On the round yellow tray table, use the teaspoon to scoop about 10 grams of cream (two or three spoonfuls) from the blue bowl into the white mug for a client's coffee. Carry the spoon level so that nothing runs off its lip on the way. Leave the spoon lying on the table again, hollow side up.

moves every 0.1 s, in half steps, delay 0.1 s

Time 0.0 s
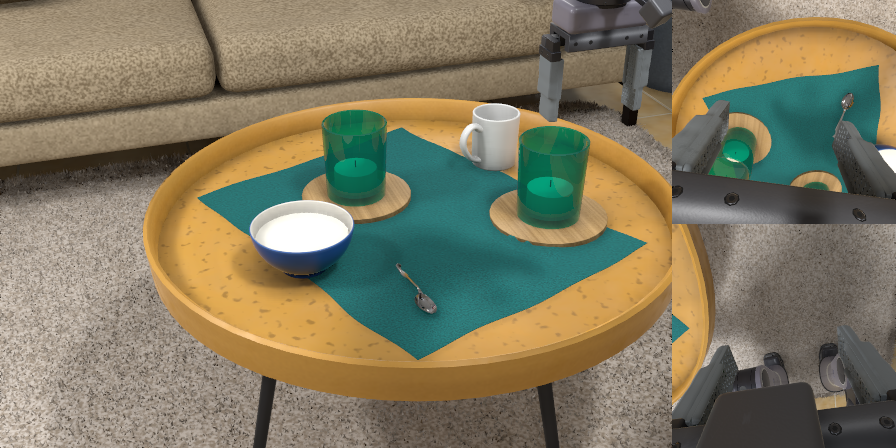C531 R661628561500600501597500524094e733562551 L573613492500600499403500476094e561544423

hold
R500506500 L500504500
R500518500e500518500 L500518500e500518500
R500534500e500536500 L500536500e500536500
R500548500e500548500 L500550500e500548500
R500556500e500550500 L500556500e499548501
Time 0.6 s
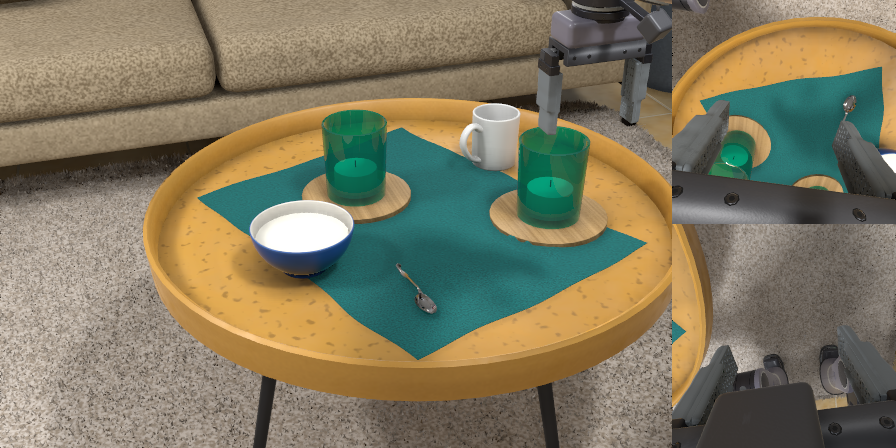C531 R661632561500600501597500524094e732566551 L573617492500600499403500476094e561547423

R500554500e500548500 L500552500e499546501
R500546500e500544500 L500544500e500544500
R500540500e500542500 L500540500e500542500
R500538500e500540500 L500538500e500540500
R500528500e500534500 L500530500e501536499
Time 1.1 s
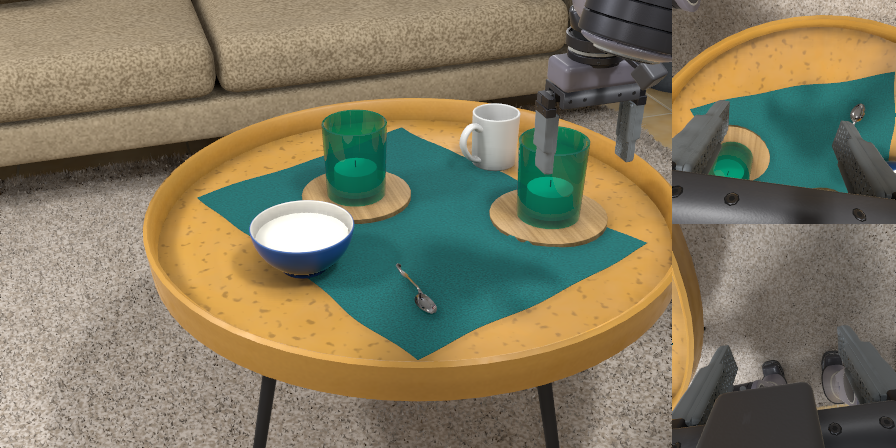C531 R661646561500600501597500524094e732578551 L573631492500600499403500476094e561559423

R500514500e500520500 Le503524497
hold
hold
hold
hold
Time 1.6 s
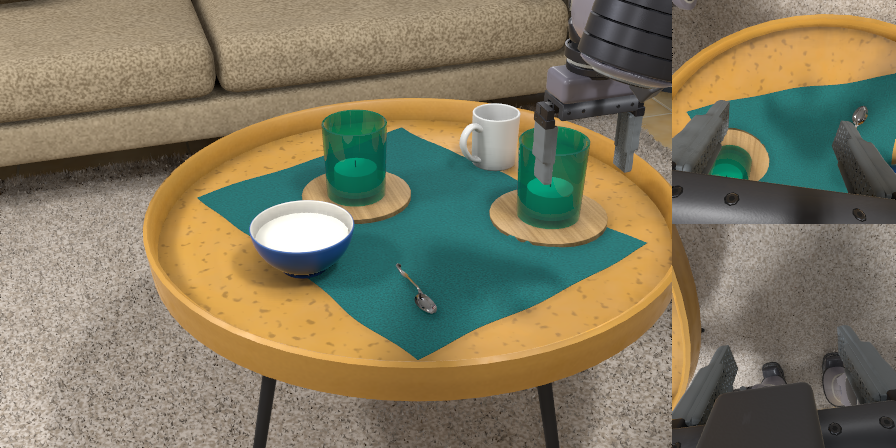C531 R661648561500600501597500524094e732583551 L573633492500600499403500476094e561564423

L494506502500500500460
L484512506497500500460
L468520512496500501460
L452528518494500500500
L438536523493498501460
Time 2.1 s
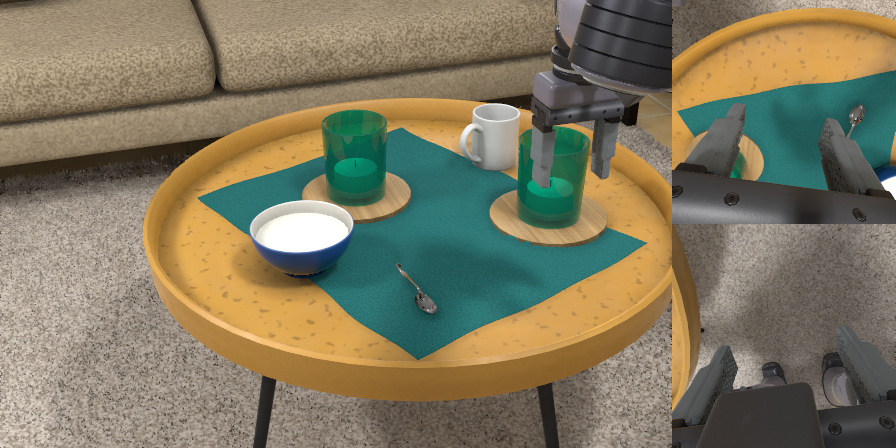C531 R661649561500600501597500524094e732583551 L569636494500600497403499476055e560567425

L427542529491498502470
L423548531491500502500
L420550530490500501500
L419550529490500501500e495634552
L419552529490498501500e505608560
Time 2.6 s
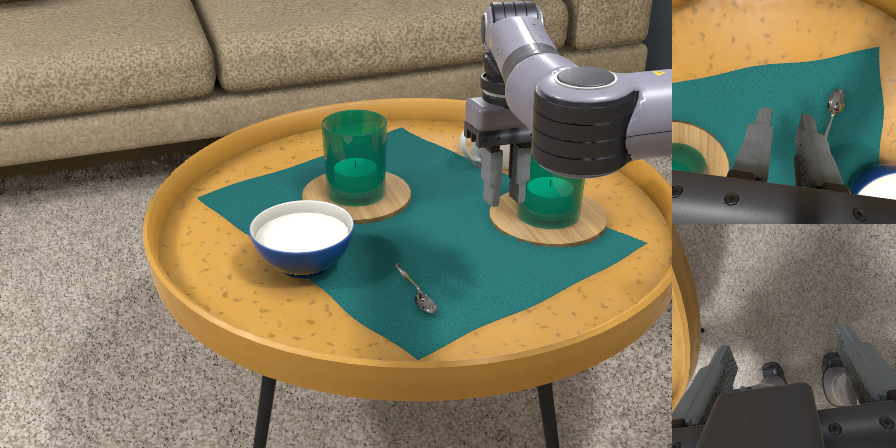C531 R661649561500600501597500524094e733583551 L549647502500599489403497475024e554590434

L420556530491500502500e510582566
L423568531490500504500
L426576528490500504500
L429580528491500502500
L442574522494500502500
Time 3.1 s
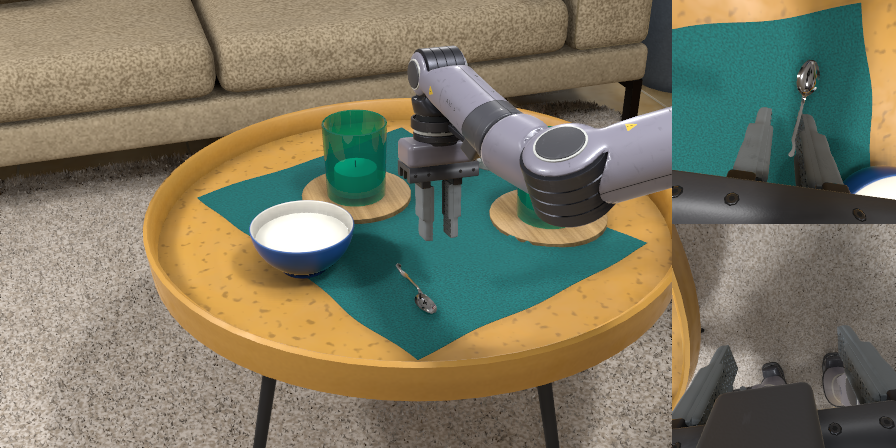C531 R661649561500600501597500524094e733583551 L530664510500598481403495475024e557612452

L456562517496502504500
L474542510
L485524508
L493508504
hold
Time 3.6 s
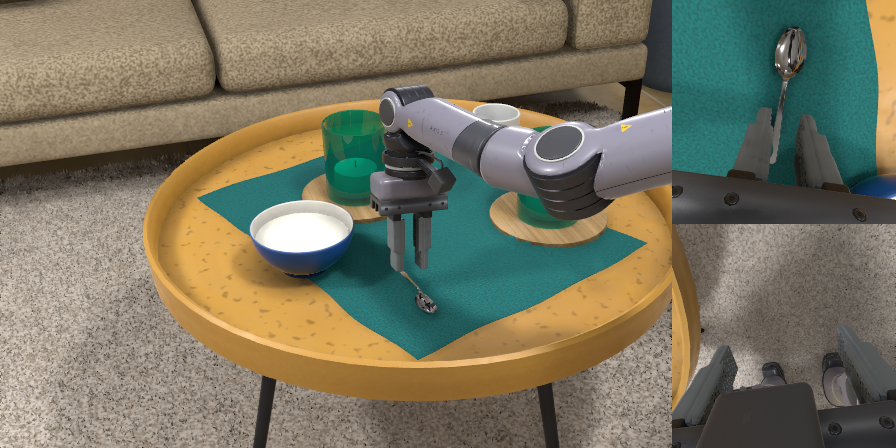C531 R661649561500600501597500524094e732583551 L522677513499598478403494475024e561617464

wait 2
L500500500
L501504501
L501508504
L502510506
L502510506
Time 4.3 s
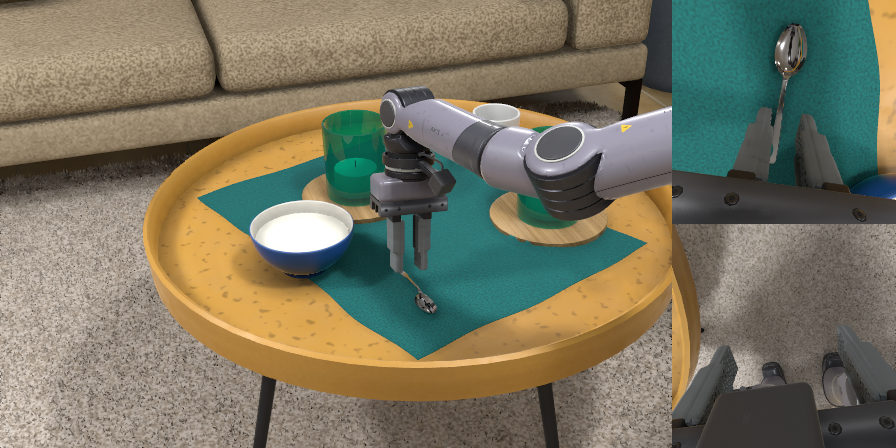C531 R661649561500600501597500524094e732583551 L522677513499598478403493475024e561617465

L501512501
L500512500
L501512499
L500512500
L500512500
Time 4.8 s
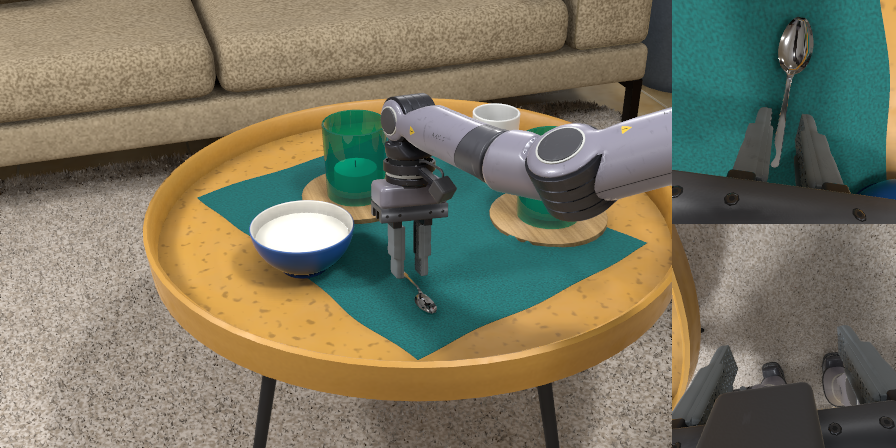C531 R661649561500600501597500524094e732583551 L522680514499598478403493476024e562618466

L500512500
L500512500
L500512500
L500512500
L500500500
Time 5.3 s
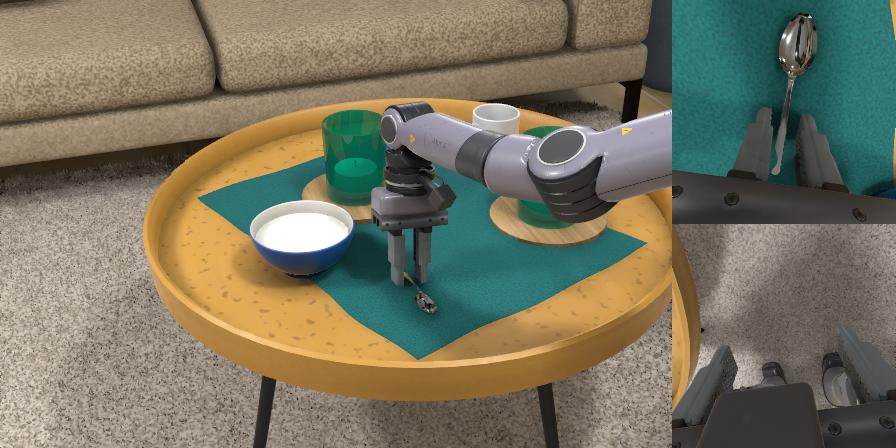C531 R661649561500600501597500524094e732583551 L522683514499598478403493476024e563619466

hold
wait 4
L500500500500500500497
hold
hold
hold
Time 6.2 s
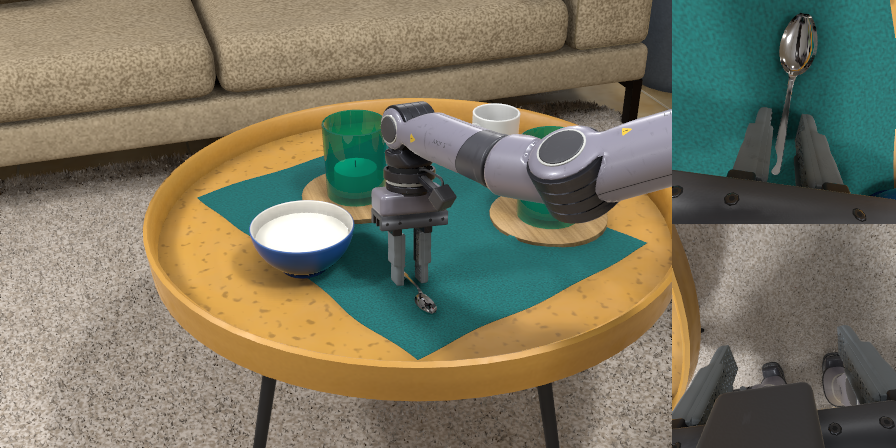C531 R661649561500600501597500524094e732583551 L522683514499598478403493476024e563619466

hold
L500500500500500500497
hold
L500500500500500500497
hold
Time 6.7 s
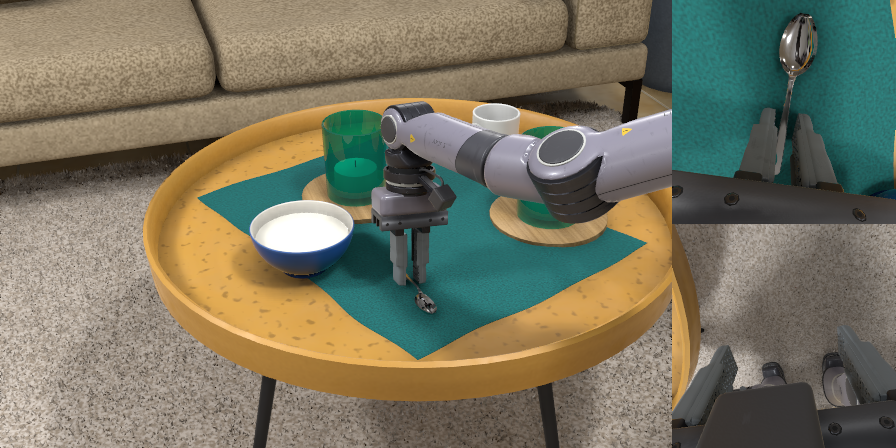C531 R661649561500600501597500524094e732583551 L522683514499598478403493476015e563619466

L500500500500500500497
hold
L500500500500500500497
hold
L500500500500500500497
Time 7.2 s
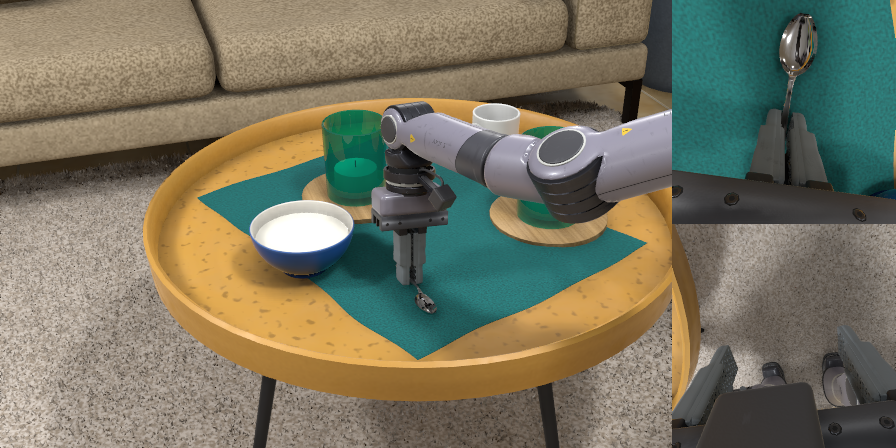C531 R661649561500600501597500524094e732583551 L522683514499598478403493476008e563619466

hold
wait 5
L500496500500502500500
L500492500500504500500
L501486501500510500500
L503482500500516500500
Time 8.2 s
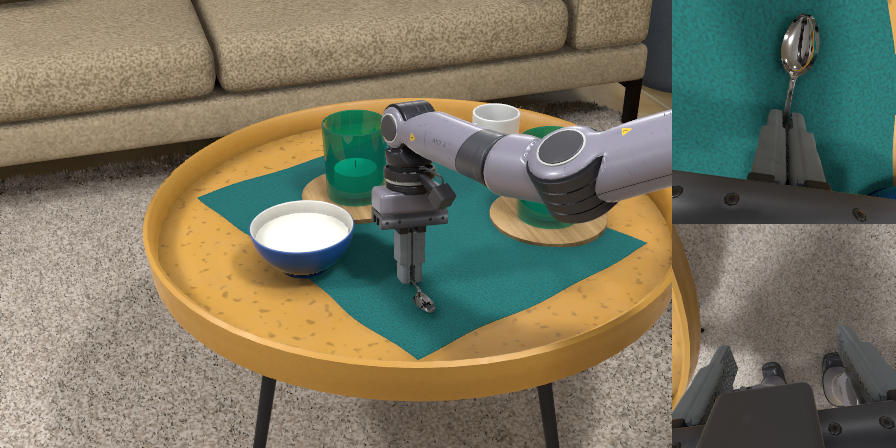C531 R661649561500600501597500524094e732583551 L522682514498598478403493477006e562619466

L504484499500526500500
L504490499500534500500
L506496500500538500500
L504498499500540500500
L506500498499540501500
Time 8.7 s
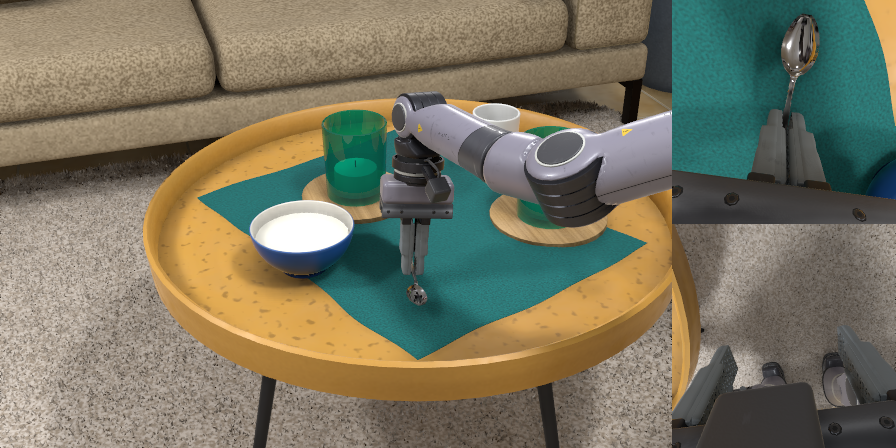C531 R661649561500600501597500524094e732583551 L523679514493598480400493501006e561618462

L504500499500540500500
L504500499500540500500
L506498498500540500500
L506500498500540500500
L504500496500538500500
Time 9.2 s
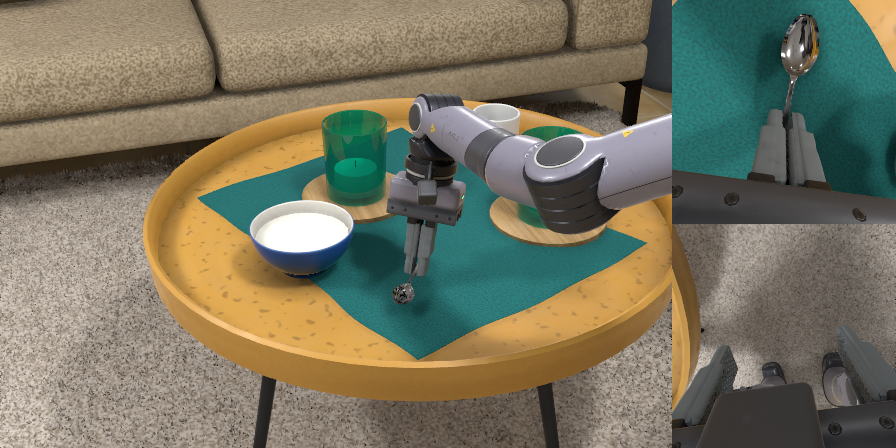C531 R661649561500600501597500524094e732583551 L525679513486598483407493537006e559617456

L504500496500538500500
L504498496500540500500
L503500497500540500500
L504500496499540499500
L503500495499540499500
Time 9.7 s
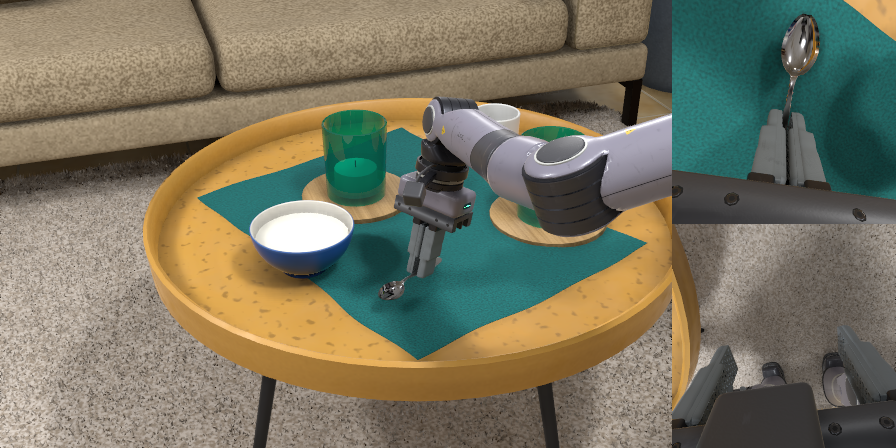C531 R661649561500600501597500524094e732583551 L526679512481598489426493567006e558614450

L503500495500540500500
L503502495500540500500
L503504495499538501500
L502508496500536500500
L502512496500534500500
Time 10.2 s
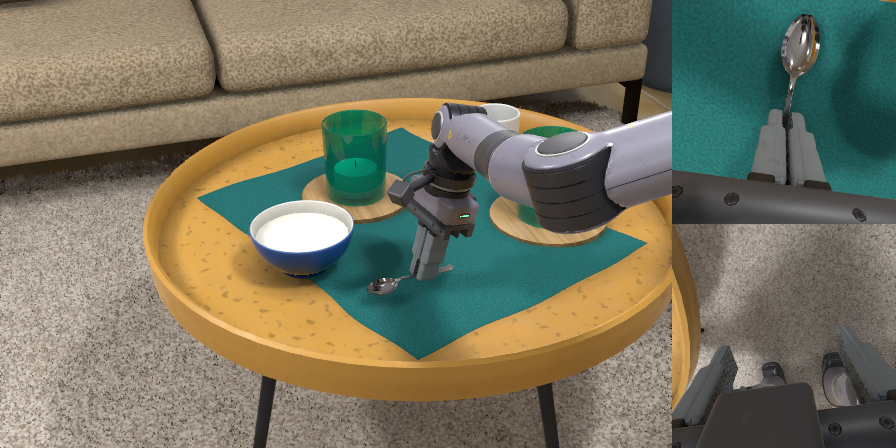C531 R661649561500600501597500524094e732583551 L527679511478597496454493589006e556610445

L502512496500526500500
L502512496500518500500
L499508499500510500500
L500506500
hold
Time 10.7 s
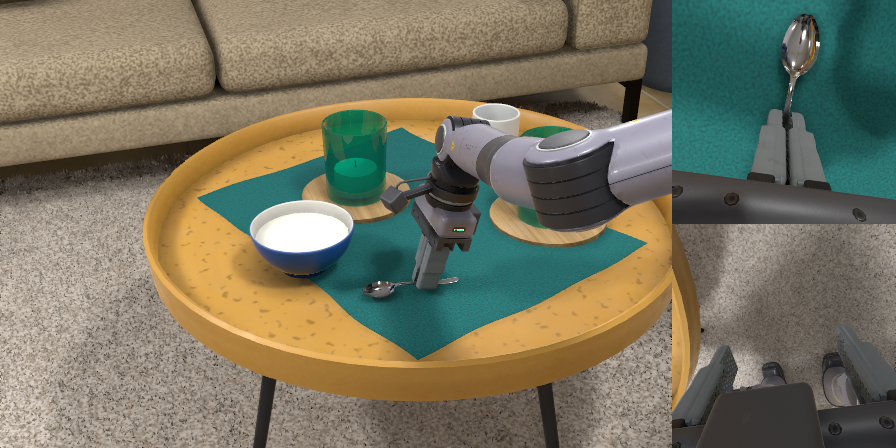C531 R661649561500600501597500524094e732583551 L527682510478598501474493596006e556608442

L500502500
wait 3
L500502500
L500506500
L500508500
L500500500
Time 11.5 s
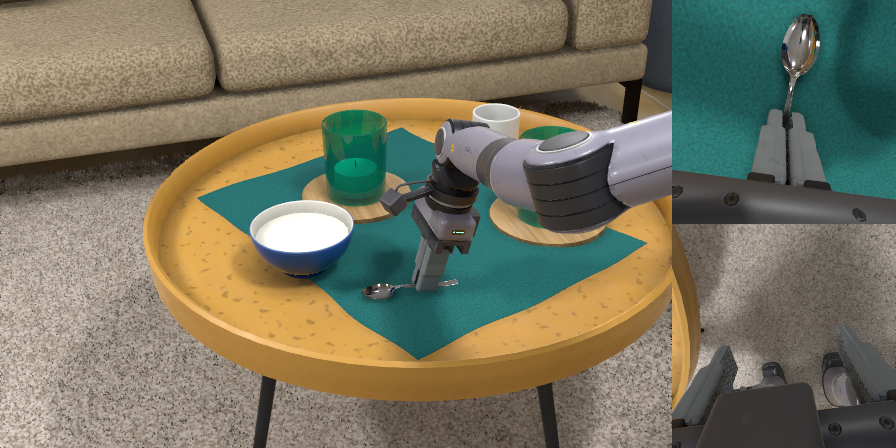C531 R661649561500600501597500524094e732583551 L527683510478598501474493596006e556609442

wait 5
L500500500500500500518
hold
hold
hold
hold
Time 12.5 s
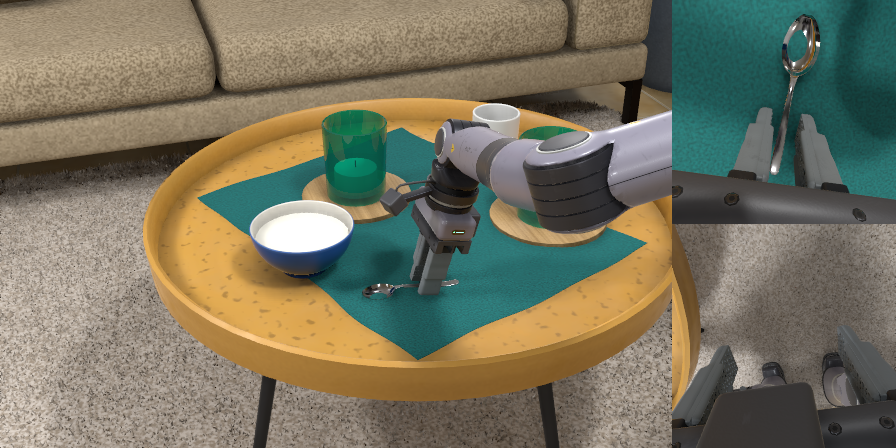C531 R661649561500600501597500524094e732583551 L527683510478598501474493596024e556609442

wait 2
L496498498498500504500
L492496497498500510500
L485492495496500517500
L478488493493500525500
L472486493491500532500
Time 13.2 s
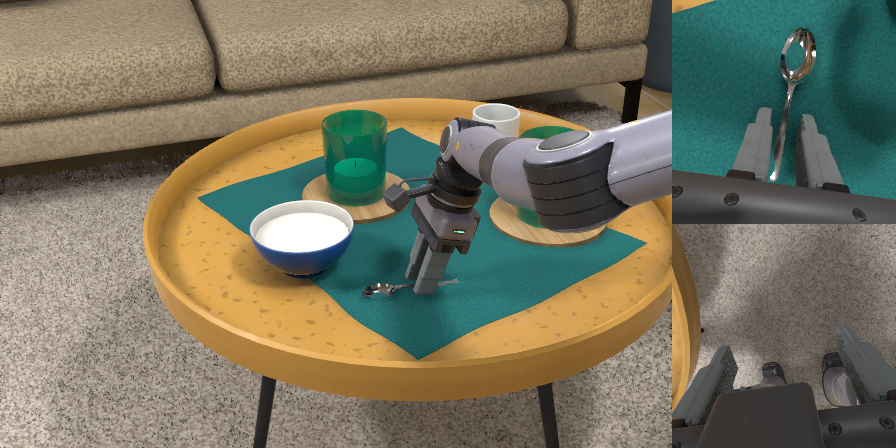C531 R661649561500600501597500524094e732583551 L525682509470595499474493596024e556609442

L471488494492498534500
L469488492492498534500
L469490492491498535500
L471492491489500533500
L472496493491500532500
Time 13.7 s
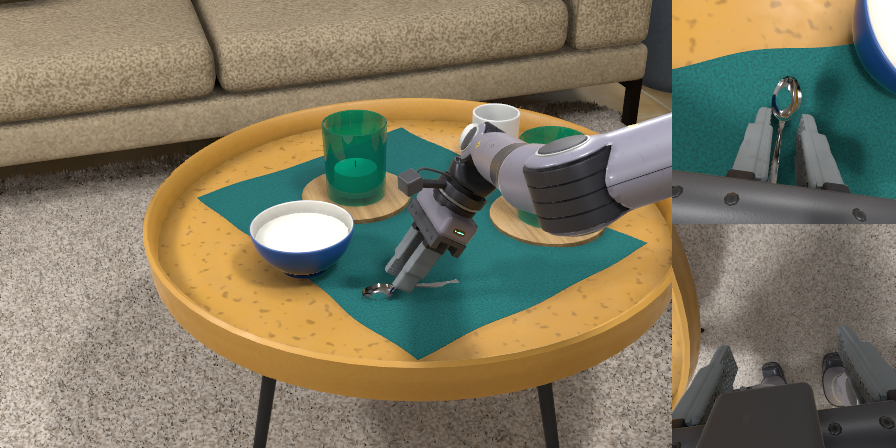C531 R661649561500600501597500524094e732583551 L517679507442581491475493597024e557611444

L478496493494500527500
L486500496496498517500
L492500497497500508500
hold
L500500500500500500500
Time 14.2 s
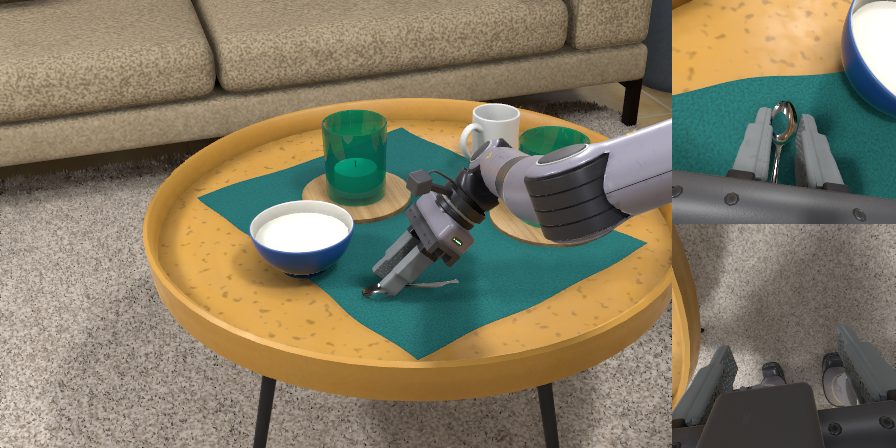C531 R661649561500600501597500524094e732583551 L513678506430570488476493597024e558614446

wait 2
L506498500
L513498502
L524498506
L536500511
L540502512
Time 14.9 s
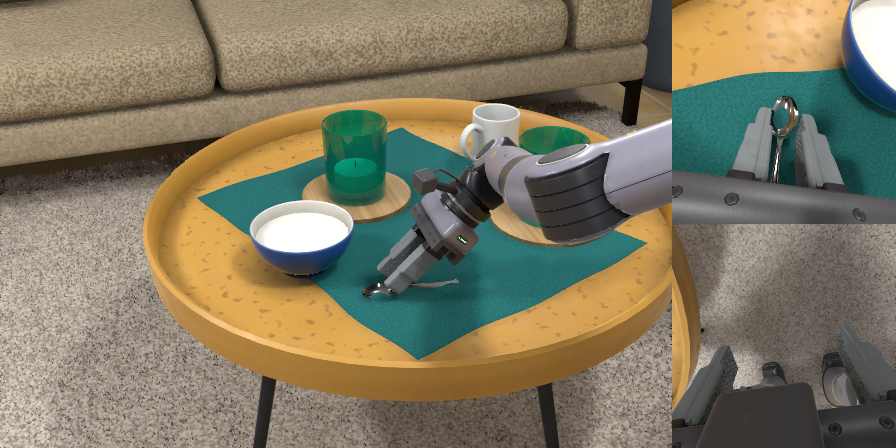C531 R661649561500600501597500524094e732583551 L514678507430570488476493597024e558614446

L537506512
L528506507500498500500
L518506505
L508502503
hold
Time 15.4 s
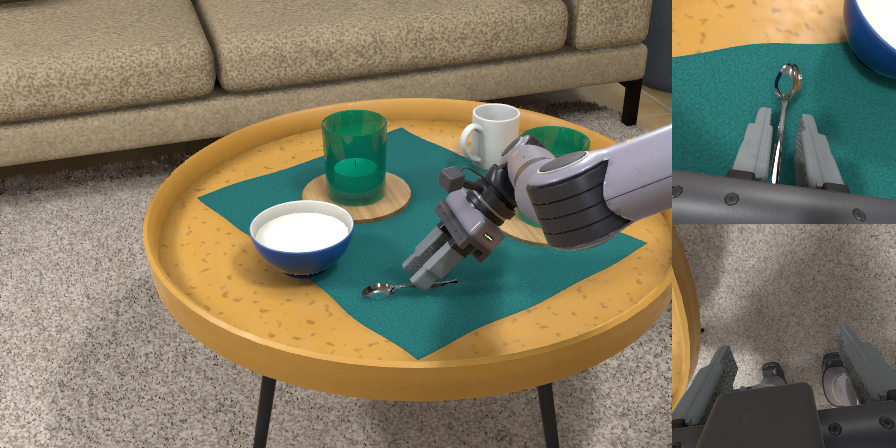C531 R661649561500600501597500524094e732583551 L523679509430570487475493597024e559617448

hold
hold
L500502500
L501506499500502500500
L501510499500504500500
L499510499
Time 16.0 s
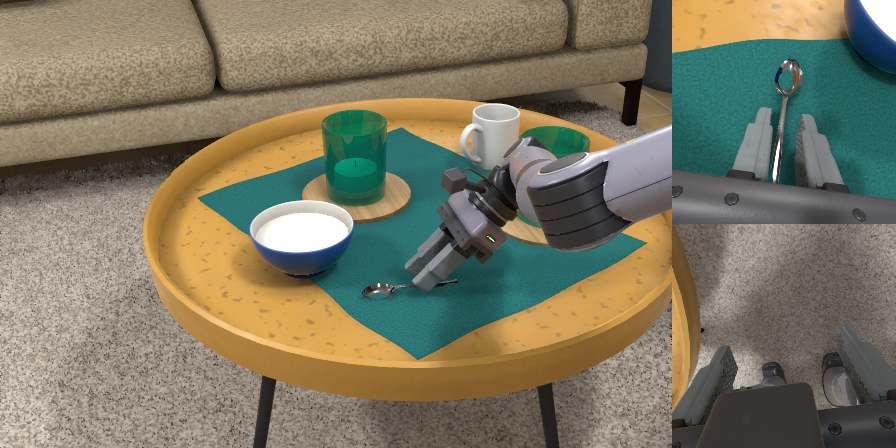C531 R661649561500600501597500524094e732583551 L524680509430570488476493597024e559617448

L500510500
L500510500
L500510500
L500500500
hold
hold
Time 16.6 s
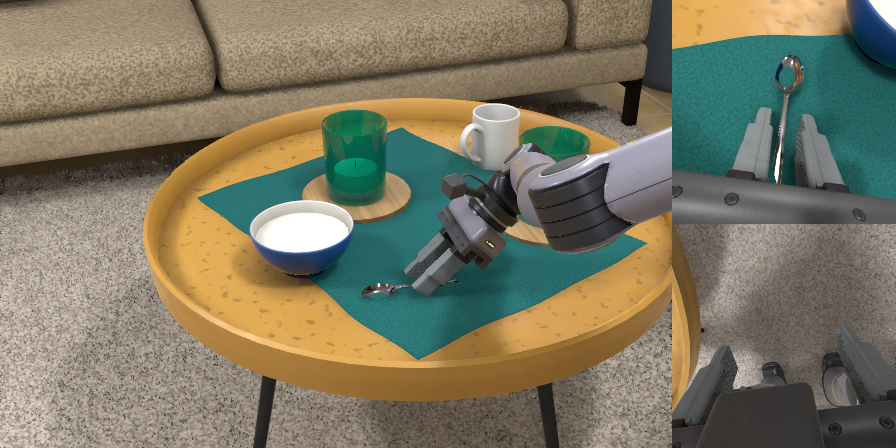C531 R661649561500600501597500524094e732583551 L524681509430570488477493597024e559618448

hold
hold
hold
L500500500500500500497
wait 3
L500500500500500500497
hold
L500500500500500500497
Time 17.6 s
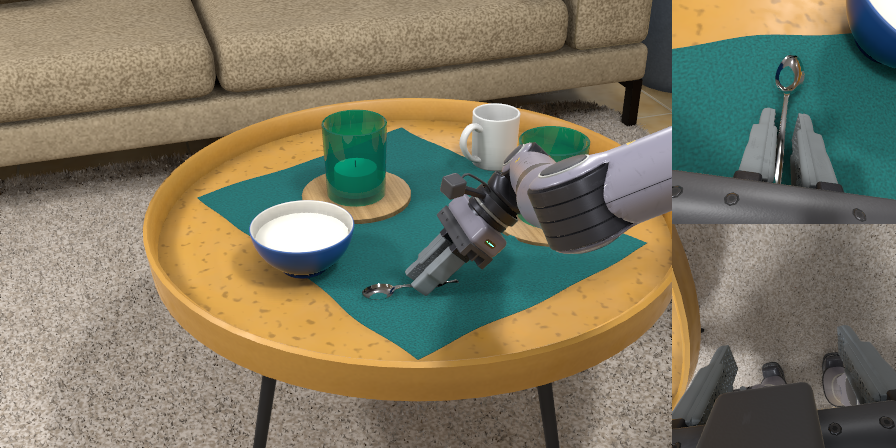C531 R661649561500600501597500524094e732583551 L524681509430570488477493597018e559618448

hold
L500500500500500500497
hold
L500500500500500500497
hold
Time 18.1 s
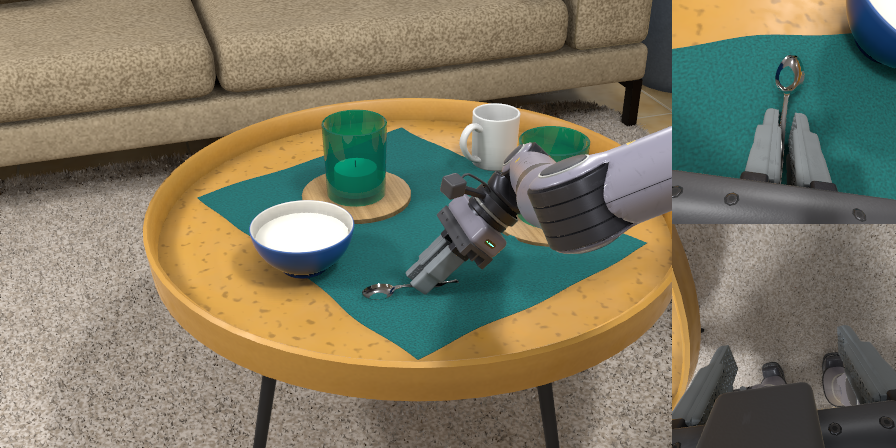C531 R661649561500600501597500524094e732583551 L524681509430570488477493597012e559618448

L500500500500500500497
hold
hold
hold
hold
L500500500500500500507
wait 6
L500488500499500499500
L500474500496500498500
